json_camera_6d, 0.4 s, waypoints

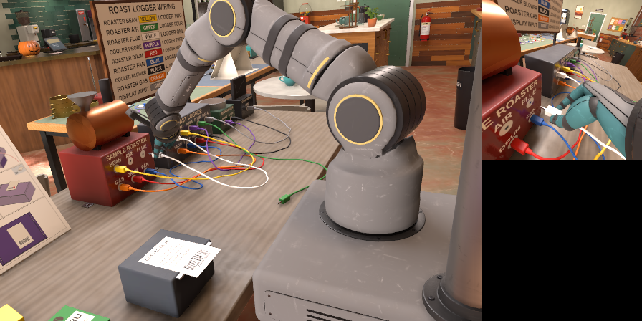R -220 -19 1029, -45 70 55, 43 -37 82, 3, tips 13 28 105, 13 49 105, 5 38 53. Base. Camera 448, -8 -92 -37
{"arm": {"position": [-0.220, -0.019, 1.029], "rotation": [-0.783, -0.606, 0.141, 0.434, -0.369, 0.822], "gripper": 0.003, "thumb": [0.013, 0.028, 0.105], "index": [0.013, 0.049, 0.105], "middle": [0.005, 0.038, 0.053]}, "base": [0.000, 0.000, 0.000]}

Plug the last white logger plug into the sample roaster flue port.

{"arm": {"position": [-0.223, -0.017, 1.032], "rotation": [-0.782, -0.608, 0.138, 0.434, -0.370, 0.821], "gripper": 0.000, "thumb": [0.015, 0.034, 0.103], "index": [0.014, 0.043, 0.103], "middle": [0.005, 0.038, 0.053]}, "base": [0.000, 0.000, 0.000]}
